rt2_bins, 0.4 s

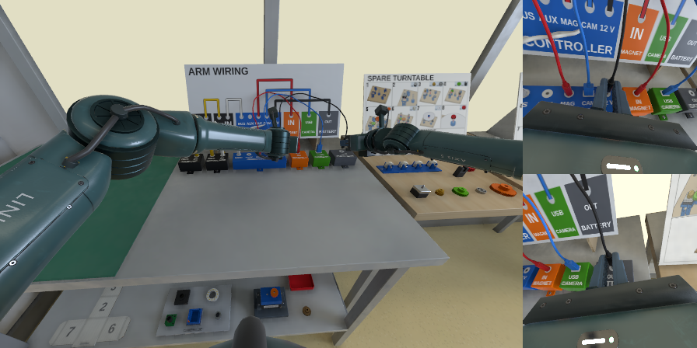R 703 -329 76, 87 17 -47, 19 -98 -1, 11. L 699 -94 76, 87 -17 -47, -19 -98 0, 11. Base. Camera 117 -4 375, 81 -4 -59, -5 -100 0

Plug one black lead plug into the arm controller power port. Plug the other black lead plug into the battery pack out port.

0 128 128 119 128 128 128 255 128 128 119 128 128 128 255 128 128 128
